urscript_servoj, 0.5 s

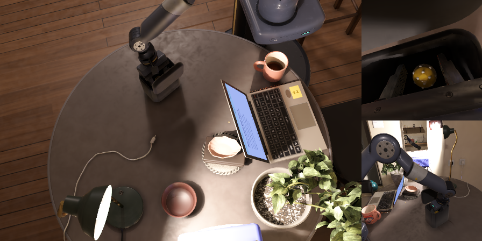R joints 81 61 65 25 64 -121, 227 -511 61, 35 18 -92, 45 -89 0, 56. Torso joints 464. Camera 942 -511 1450, -36 2 -93, 24 97 -7
servoj([1.4117, 1.0583, 1.1352, 0.4310, 1.1218, -2.1046])
rq_move(125)
set_torso([0.464])

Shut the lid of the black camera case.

servoj([1.3735, 0.8493, 1.1278, 0.2822, 1.2552, -1.9419])
